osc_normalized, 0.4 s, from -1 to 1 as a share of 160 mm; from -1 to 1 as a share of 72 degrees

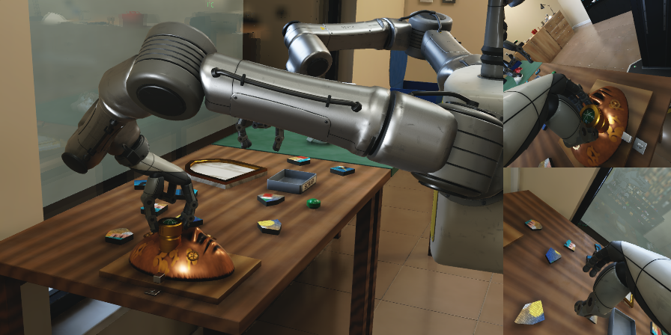R 563 -331 988, 0 0 -100, 100 -10 0, 58, tips 13 14 134, 26 88 135, 6 87 136, -11 43 72. L 616 30 912, 0 1 -100, 60 80 1, 40, tips 14 -22 134, 26 -79 135, 5 -77 135, -11 -47 60. Base. Camera 46 1139 1389, 33 -90 -28, -94 -35 2

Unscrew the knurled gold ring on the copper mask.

[-0.002, 0.000, 0.001, 0.000, 0.000, 0.000, -0.11, 0.000, 0.000, 0.000, 0.000, 0.000, 0.000, 0.000, 0.000, 0.000, 0.000, 0.000, 0.000, 0.002, -0.002, 0.001, 0.002, 0.000, 0.664, 0.53, 0.000, 0.000, 0.000, 0.000, 0.000, 0.000, 0.000, 0.000, 0.000, 0.000, 0.000, 0.000, 0.000, 0.000, 0.000]
